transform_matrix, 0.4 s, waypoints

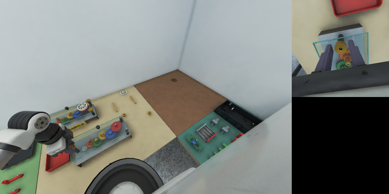R 532 209 110, 0 0 -100, 99 13 0, 34. Base. Camera 243 -35 595, 64 -31 -71, -43 -90 0
matrix: -0.129 0.992 -0.003 0.532 0.992 0.129 -0.001 0.209 -0.001 -0.003 -1.000 0.110; gripper: 0.034
base: 0.000 0.000 0.000

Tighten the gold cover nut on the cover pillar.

matrix: -0.853 0.523 -0.002 0.531 0.523 0.853 -0.002 0.210 0.001 -0.003 -1.000 0.111
